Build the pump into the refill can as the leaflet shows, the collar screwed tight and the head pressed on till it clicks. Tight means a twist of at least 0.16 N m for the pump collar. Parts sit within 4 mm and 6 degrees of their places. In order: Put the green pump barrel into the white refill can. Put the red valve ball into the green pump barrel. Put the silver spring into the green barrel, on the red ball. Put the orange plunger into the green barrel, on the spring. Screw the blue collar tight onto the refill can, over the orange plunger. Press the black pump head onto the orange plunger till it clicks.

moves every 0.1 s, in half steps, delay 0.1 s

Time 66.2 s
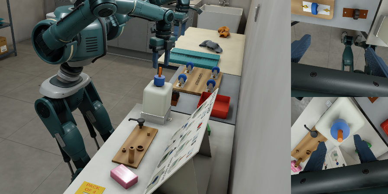C528 R524612541501600500570499571056e467542494 L551599607500600500459500409110e518566671

R475506456500392502497e484524441
R470522448500392502500
R469526450500392500500
R471530454498392500500
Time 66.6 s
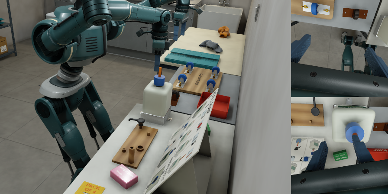C528 R518614531501600500498500600050e464547483 L551599607500600500459500409110e518566671

R475534458498392500497
R477540462498392502500
R480546467498392502500e487538463
R482552473498392502500e490538469
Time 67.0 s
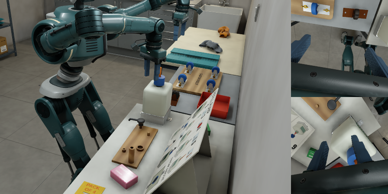C528 R513621522501600500427501568047e460556471 L551599607500600500459500409110e518566671

R486556477500392502500e492542471
R488558477500394500500
R488560477498394500500
R485562479498392500500
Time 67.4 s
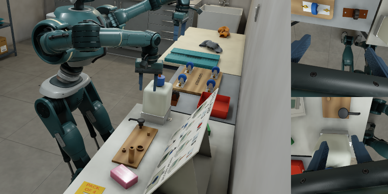C528 R510633517501600500400501496047e458565465 L551599607500600500459500409110e518566671

R487560481498392502500e493538481
R487560481498392502500e493532485
R487562481498396500500
R489572483500412500500
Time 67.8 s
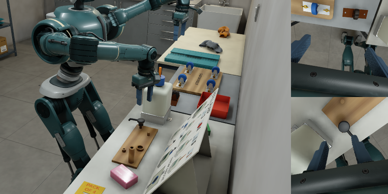C528 R508647513501600500433501426047e456573461 L551599607500600500459500409110e518566671

R493574487500436500500
R496560494500464500500
R498540498500486500500
R500518500
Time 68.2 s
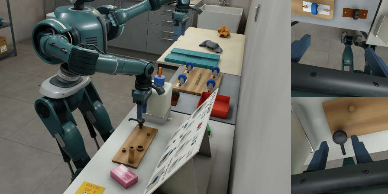C528 R506660510501600501467501406047e456582459 L551599607500600500459500409110e518566671

R500506500
hold
hold
R498512500
R498526500500502500500
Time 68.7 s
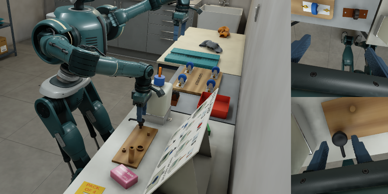C528 R506662510501600500467501406047e456583459 L551599607500600500459500409110e518566671

R498534500
R500530500
R500518500
hold
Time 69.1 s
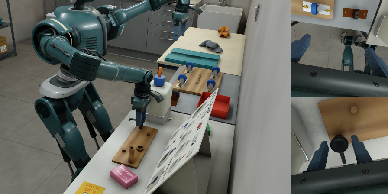C528 R506669510501600500466501406047e457586459 L551599607500600500459500409110e518566671

hold
R500500500500500500477
hold
hold
hold
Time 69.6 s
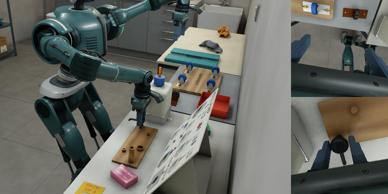C528 R506669510501600500466501406034e457587459 L551599607500600500459500409110e518566671

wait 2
R500498500
R500488500
R500474498
R500452498e492468497
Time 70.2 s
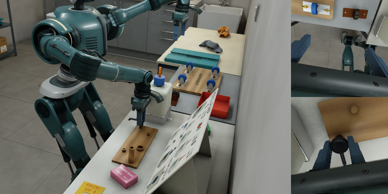C528 R506668510501600500466501406032e457586459 L551599607500600500459500409110e518566671

R502430500
R502412500
R500402500
R500398500
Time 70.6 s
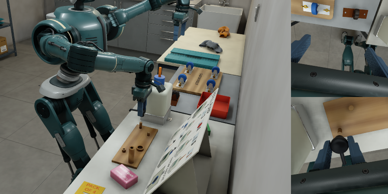C528 R506654510501600500466501406032e455579458 L551599607500600500459500409110e518567671

R502396500
R502398500e487448507
R502398500e489450509
R500398500e489456509
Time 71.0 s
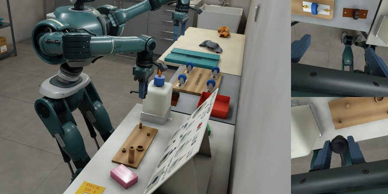C528 R506632510502600501467501406032e451569459 L551599607500600500459500409110e518566671

R502398504
R513408519
R523422538
R538452561
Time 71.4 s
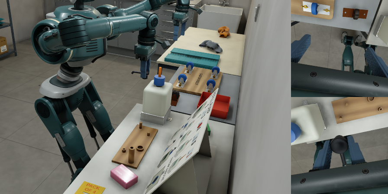C528 R507610512501600501467501406032e450560462 L551599607500600500459500409110e518566671

R549478580e562476564
R554494588e567482573
R552500588e563490575
R547512579
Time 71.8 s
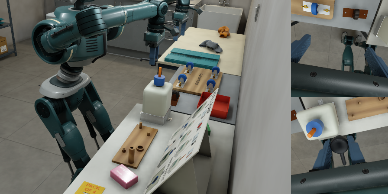C528 R516604527501600500467500406032e462555475 L551599607500600500459500409110e518566671

R538522565
R523526538
R509524515
R502516502
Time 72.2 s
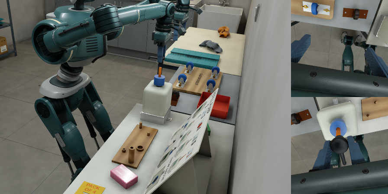C528 R524607541501600500467500406032e472556486 L551599608500600500459500409110e518566671

hold
hold
hold
R498504498500498502500
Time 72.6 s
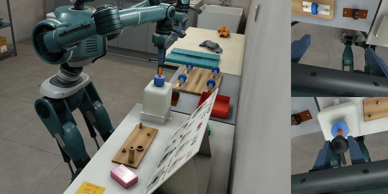C528 R524609541501600501467501406032e472557486 L551599607500600500459500409110e518566671

R496510498502498504500
R496514500
R498516500
R500514500
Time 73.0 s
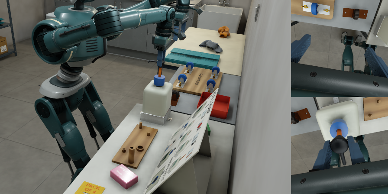C528 R524612541499600501468501405032e473558486 L551599607500600500459500409110e518566671

R500512500
R500510500
hold
hold
R500514500
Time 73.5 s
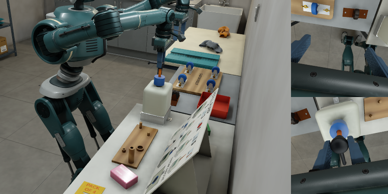C528 R524613541500600501468501405032e473559485 L551599607500600500459500409110e518566671

R500522500
R500528498
R498530498
R498538498
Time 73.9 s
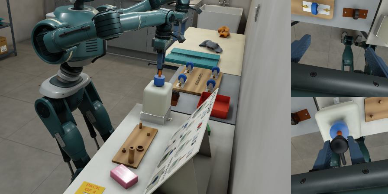C528 R524614541500600502467502405032e473560485 L551599608500600500459500409110e518566671

R500542500
hold
hold
R500518498
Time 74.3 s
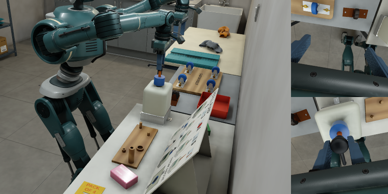C528 R524615541501600501467502406032e473560485 L551599608500600500459500409110e518566671

R500506498500498504518
R500502498
hold
hold
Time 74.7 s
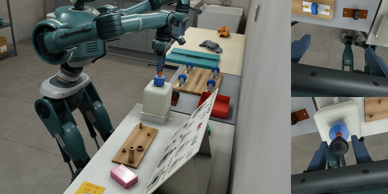C528 R524616541499600501468501405050e474561485 L552599607500600500459500409110e518567671

R500496500
R500488500e496486504
R500474500500500500503
R496448502
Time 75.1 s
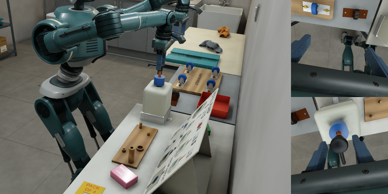C528 R524614541499600501468501405050e473560485 L551599607500600500459500409110e518566671

R490426503500502498512
R481416507
R475422510498500498508
R477442508498500498500
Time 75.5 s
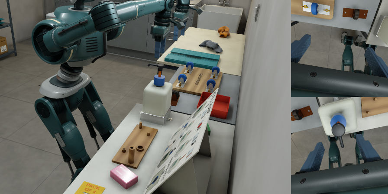C528 R521599542500600501467501405069e470553486 L551599607500600500459500409110e518566671

R486466505
R494484502
hold
hold
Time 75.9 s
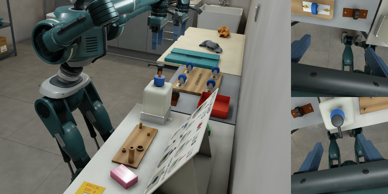C528 R518592543501600500467501405070e468549487 L551599607500600500459500409110e518566671

hold
hold
R500502500
hold
R500502502
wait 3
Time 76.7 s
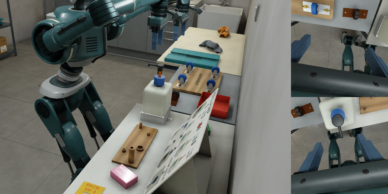C528 R518592543501600500467501405070e468549488 L551599607500600500459500409110e518566671

hold
hold
hold
hold
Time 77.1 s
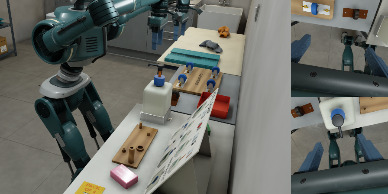C528 R518592543501600500467501405070e468549488 L551599607500600500459500409110e518566671

hold
hold
hold
hold
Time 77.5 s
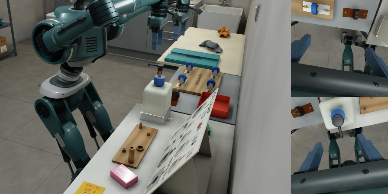C528 R518592543501600500467501405070e468549488 L551599607500600500459500409110e518566671

done
